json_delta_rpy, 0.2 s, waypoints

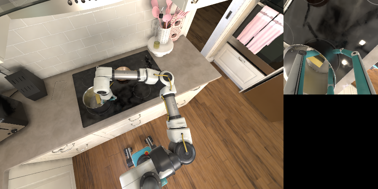R 581 54 53, 22 8 -97, -98 0 -22, 17, tips 0 -20 198, 11 7 198, -11 5 197. Base. Camera 170 -32 821, 39 -19 -90, -43 -90 0

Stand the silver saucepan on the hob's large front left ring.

{"arm": {"position": {"x": 2.2, "y": 4.5, "z": 15.0}, "rotation": {"roll": 0.0, "pitch": -0.4, "yaw": 0.1}, "grip": 0.21, "thumb": {"thumb_x": 0.0, "thumb_y": -8.6, "thumb_z": 1.4}, "index": {"index_x": 11.0, "index_y": 6.7, "index_z": 1.5}, "middle": {"middle_x": -12.1, "middle_y": 7.9, "middle_z": 2.5}}, "base": {"forward": -0.1, "left": -0.4, "turn_left": 0.0}}
